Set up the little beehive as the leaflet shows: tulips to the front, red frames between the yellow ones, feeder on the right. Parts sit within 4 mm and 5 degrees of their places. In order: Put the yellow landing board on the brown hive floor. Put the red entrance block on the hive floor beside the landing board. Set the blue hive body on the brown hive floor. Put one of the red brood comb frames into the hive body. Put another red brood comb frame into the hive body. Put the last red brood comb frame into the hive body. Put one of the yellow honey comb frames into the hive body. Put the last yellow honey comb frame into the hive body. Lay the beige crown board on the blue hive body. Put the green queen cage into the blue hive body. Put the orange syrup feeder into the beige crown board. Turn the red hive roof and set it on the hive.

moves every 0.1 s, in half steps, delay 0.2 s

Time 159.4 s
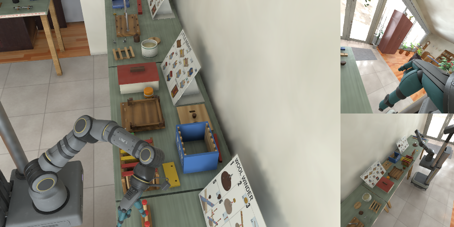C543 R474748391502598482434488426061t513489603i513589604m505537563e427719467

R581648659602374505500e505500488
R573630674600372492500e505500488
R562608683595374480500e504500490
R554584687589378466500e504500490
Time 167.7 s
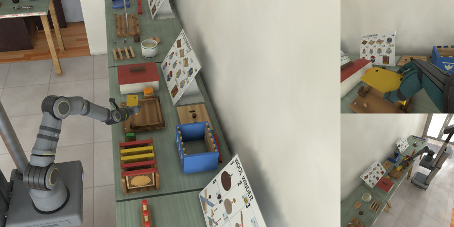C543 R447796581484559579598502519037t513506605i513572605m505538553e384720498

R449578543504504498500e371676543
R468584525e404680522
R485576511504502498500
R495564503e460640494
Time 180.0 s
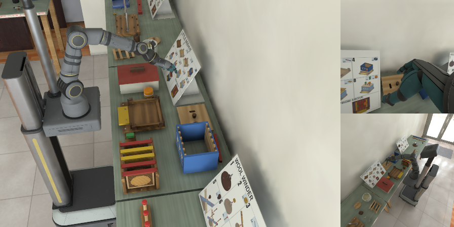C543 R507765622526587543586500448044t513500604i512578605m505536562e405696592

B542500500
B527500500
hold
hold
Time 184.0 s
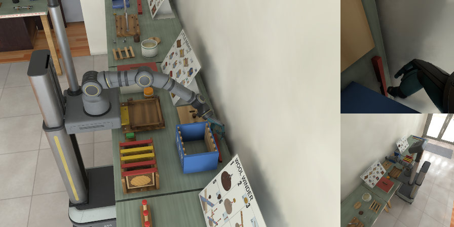C543 R563823551498566425600500497016t513519604i513559605m505536562e470751588

hold
R501506499
R501518499499502499500
R501530499
R499536499
R499534499
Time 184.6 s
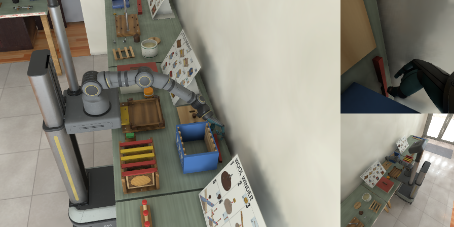C543 R563824551497566425600500497016t513519604i513559605m505536562e470753588

R499530499
R501520499
hold
hold
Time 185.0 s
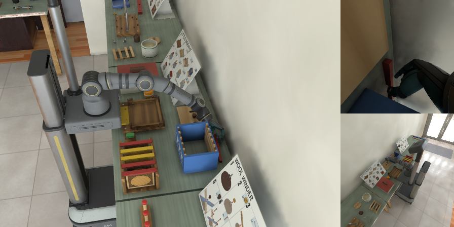C543 R563830551497565424600500496016t513519604i513559605m505536562e470758588

hold
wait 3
R499498501
hold
hold
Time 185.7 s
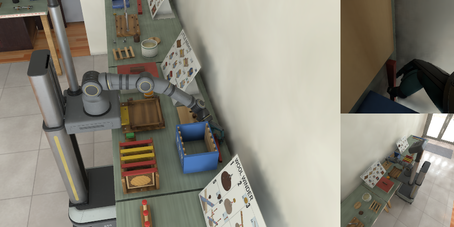C543 R563831551497565424600500496016t513519604i513559605m505536562e470759588

hold
R499500499t500502500i500498500
Rt500504500i500496500
Ri500496500
Rt500504500i500496500
Rt500503500i500496500
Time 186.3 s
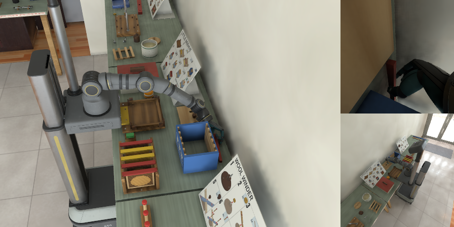C543 R563831551497565424600500496012t513522604i513557605m505536562e470759588

Rt500503500i500496500
Rt500503500i500495500
Rt499503500i500495500
Rt499503500i500495500
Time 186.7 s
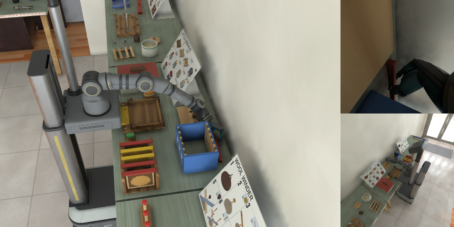C543 R563831551497565424600500496006t513525604i513552605m505536562e470759588

Rt500502500i500497499
Rt501507498i501492497m500500498
Rt502513496i502488495m500500497
R500496500t502513495
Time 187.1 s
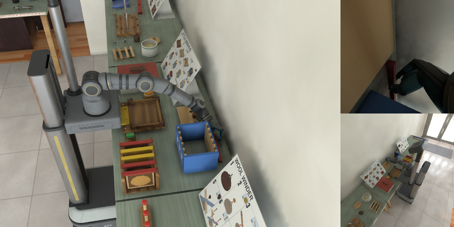C543 R563831551497565424600500496005t512526605i513550606m505536562e470759588

R500478500t501514495i502487495m500500497
R500456500
R500426500t501513496m500500497
R500404500
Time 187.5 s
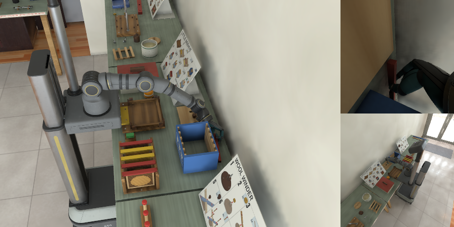C543 R563829551497565424600500496003t513528604i513549605m505536559e470756588

R500382500
R497372500t502513496m500500497e479408500
R489368501e472404502
R480376504e468408503
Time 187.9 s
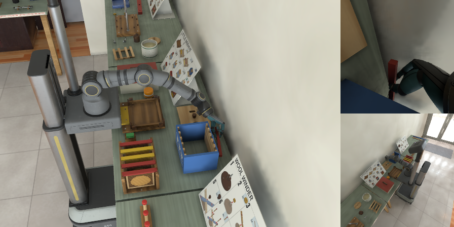C543 R563813551498565424600499497003t513527604i513549605m505537556e468742588

R462402507
R448432510m500501499
R441466509
R445488508
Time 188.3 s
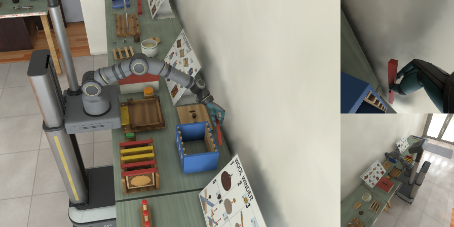C543 R559794552498565424600499497003t513528604i513549605m505537554e462726589

R462500507
hold
hold
hold
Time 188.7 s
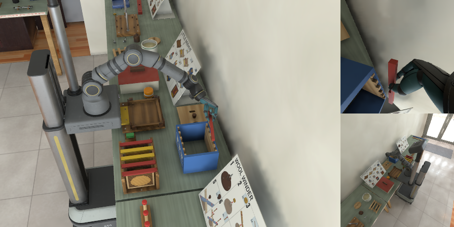C543 R551792553498565424600499497003t513528604i513549605m505538553e458720591

hold
B497499500
B488495500
B475490499
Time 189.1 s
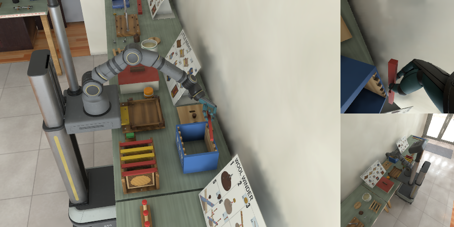C543 R551792553497565424600500496003t513528604i513549605m505538553e457720591

B462485499
B452482499
B446479499
B442477499
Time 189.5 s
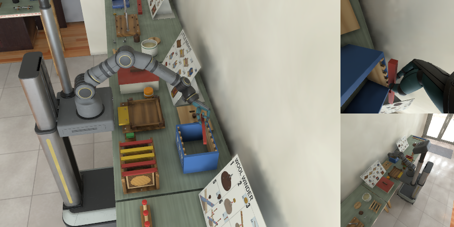C543 R537792545497565424600500496003t513528604i513549605m505538553e444720583

B442477499
B445479499
B451481499
B461485499
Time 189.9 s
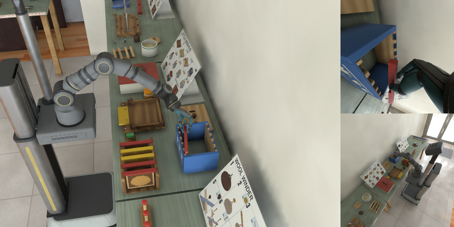C543 R514792531497565424600500496003t513528604i513549605m505538553e422720569

B473490500
B486495500
hold
hold
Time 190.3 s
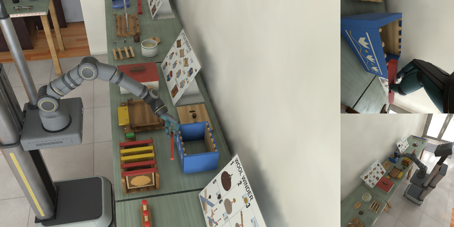C543 R503791524497565424600499496003t513528604i513549605m505538553e410720563

hold
hold
R489486512
R480476528
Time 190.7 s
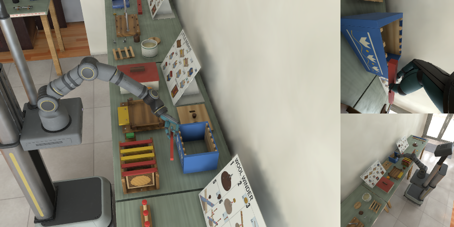C543 R503792524497565424600500496003t513528604i513549605m505538553e410720563

R464476553500498500500
R447486576500496500500
R435500595499496501500
R426510608497496500500
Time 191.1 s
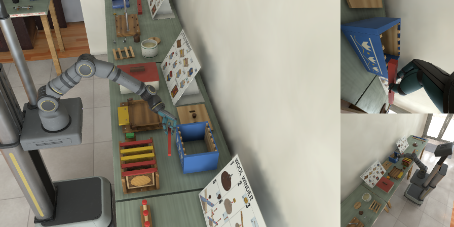C543 R498789532498565424600500497003t513528604i513549605m505538553e406715565

R422518613497494500500
R419522616497494500500
R419524616499494501500
R419524616499494501500
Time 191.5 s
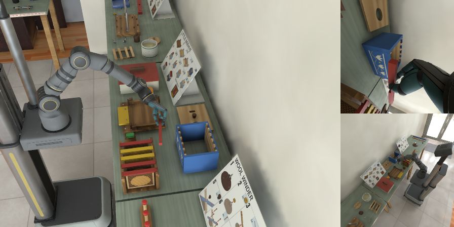C543 R486791550501564423600499500003t513528604i513549605m505538553e399710572

R421524614499494501500
R421524614499494499500
R421524614499494499500
R421524614497492500500e475506547
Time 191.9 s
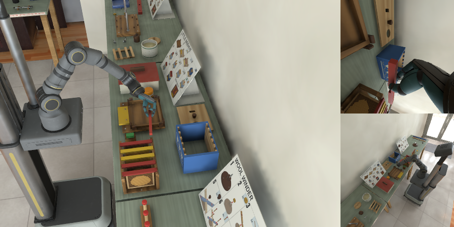C543 R472795569504564423600499504003t513528604i513549605m505538553e394708578

R421526614
R421528614499494501500
R423532608500494500500
R427538601500494500500
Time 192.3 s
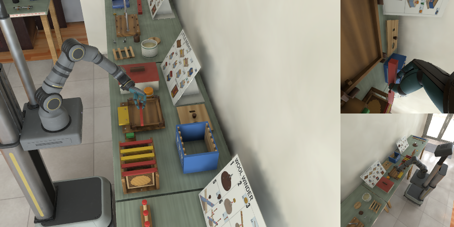C543 R459799589507563422600499508003t513528604i513549605m505538553e390710586

R439546587
R451552571499496501500
R468554549
R480550528
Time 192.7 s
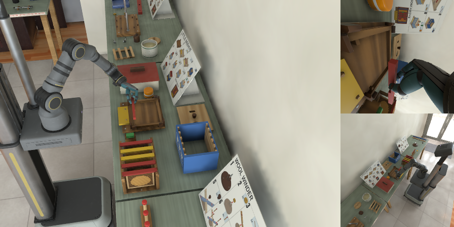C543 R448806605509562422599499511003t513528604i513549605m505538553e389715594

R489534512
hold
hold
hold
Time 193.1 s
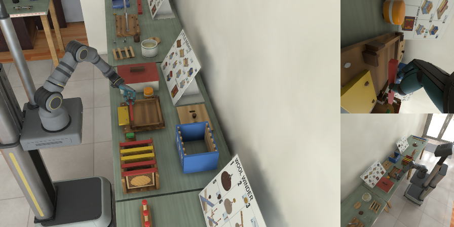C543 R445813608510562422599499512003t513528604i513549605m505538553e390720598

R501500499
hold
R504502496496500499500
R505506491490498499500
R506516490487498499500
R505530494
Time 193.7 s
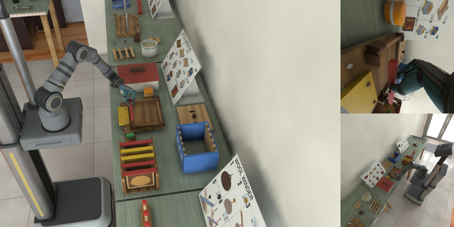C543 R446813608510561422599499512003t513528604i513549605m505538553e390721599

R504538496
R503536497
R501528499
R500518503500500500500
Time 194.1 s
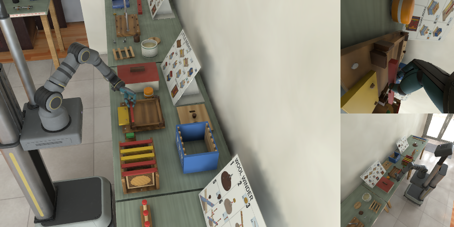C543 R446818607511557419599500513003t513528604i513549605m505538553e392726601

R499510504
R499506504
R500506503504500501500
R500508500507500501500
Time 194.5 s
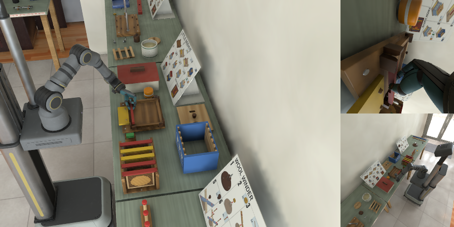C543 R446821608511557419599500513003t513528604i513549605m505538553e392728602

R501510499510500501500
R500512497509500502500
R500510497507500501500
R500508497
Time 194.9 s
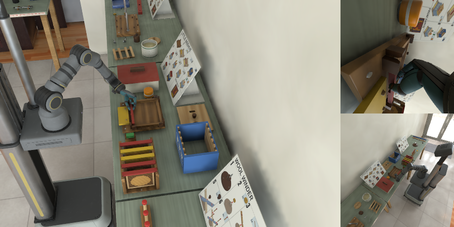C543 R446823608510560421599500513003t513527604i513549605m505538553e393728602

R503506497
hold
hold
hold
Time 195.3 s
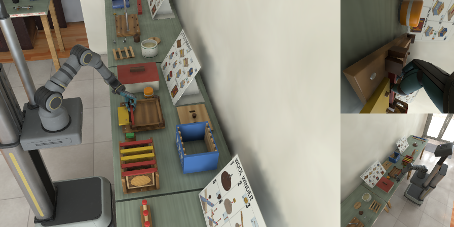C543 R446825608510562422599500513003t513527604i513549605m505538553e393728602

Rt500507498i501494498
Rt501500500i500499500
Rt500499500i500501500
Rt500499500i500501500
Rt500498500i500502500
Rt500497500i499503500
Rt500496500i499504500
Ri500503500
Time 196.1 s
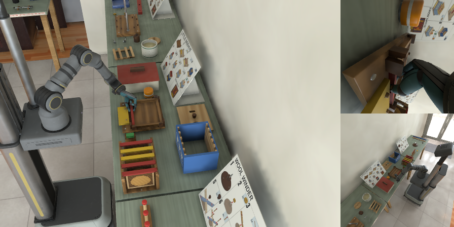C543 R446825608510562422599500513008t513524604i513552605m505538553e393728602

Rt500496500
Rt501496500
hold
R501500499
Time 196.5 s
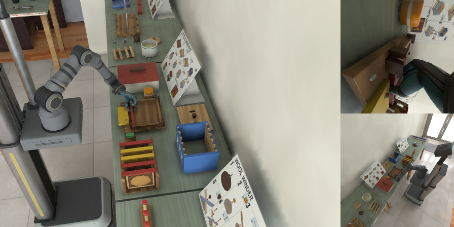C543 R447825608510562422599500513011t513523604i513555605m505538553e393728602

hold
R501500499t501496501
R501500499
hold
R501490499
R501476499
R501460499
R500448497t501500500i500501500m500500501
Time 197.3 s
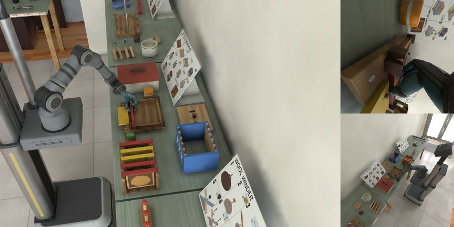C543 R447823608510562422599500513013t514520604i513555605m505538553e393727601

R500454497t500502500m500500502e484468488
R500470497t499503500i500501500m500499506
R501486499t499502500i500501500m500500504
Rt499501500m500500502
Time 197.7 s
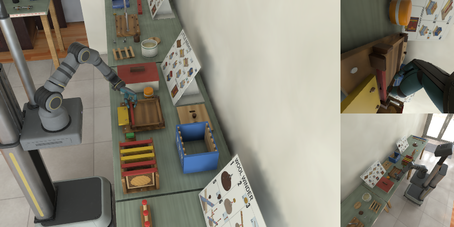C543 R447816608510562422599500513013t514521604i513556605m505537556e391722599

R501498499m500500502
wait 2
Rm500500502
Rt500499500i500502500
Rt500492501i500510501m499499509
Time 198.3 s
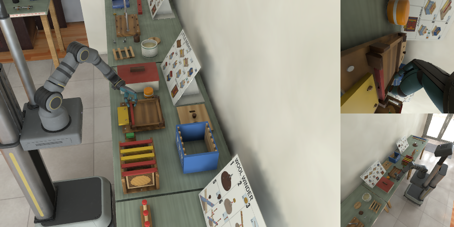C543 R447816608510562422599500513012t513522604i513557605m506537560e391722599

Rt499481501i501520501m498509528
Rt500473500i502524500m497533541
Rt500475498i504521498m498551533
Ri504513497m500538516
Rm501522501
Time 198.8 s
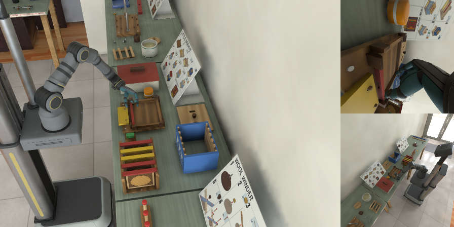C543 R447816608510562422599500513055t512500606i514580607m503554598e391722599

Rm501510499
hold
hold
hold
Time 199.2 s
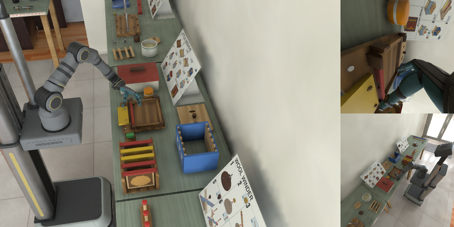C543 R447816608510562422599500513081t512490603i518586605m504587605e391722599

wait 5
R509482490503500500500t500508501i500497500m500495500
R520466475506498500500t500514501i500492500m500489500
R538454454511498499500t500515501i500491500m500487501
R555452431518496497500t500512500m500488500
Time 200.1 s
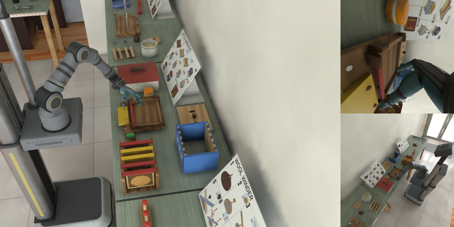C543 R448814607510563423599500513073t513497604i517581607m504584605e390720598

R571454413527496497500t500512500i500493499m500488500
R582456401532494497500t500511500i500491500m500488500
R587460393538494496500t500505500i500490500m500493500
R589464390539494495500t500503500i500496500m500495500
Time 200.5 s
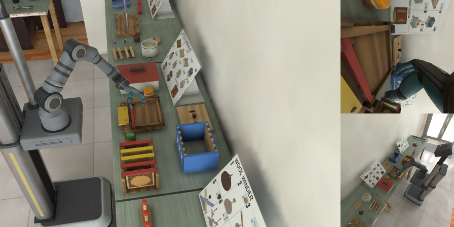C543 R459806595513572432599496515045t513512605i517570606m504568605e390710587

R589466387542494495500t500503500i500495500m500497500
R589466387545492494500i500497499
R589466387545492494500t500501500
R589468387545492494500t500503499i500497499m500498499
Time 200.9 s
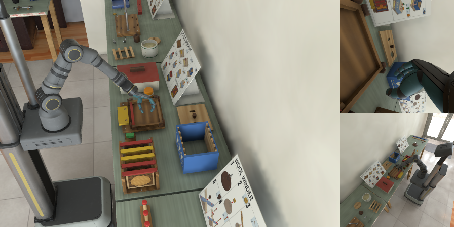C543 R474801577518586451598489517035t513516605i517563606m504563605e391704574

R588470388545492494500t500501500i500499500m500499500
R587472390544492496500t500499500
R587472390542492497500t500499500
R589470390541492496500
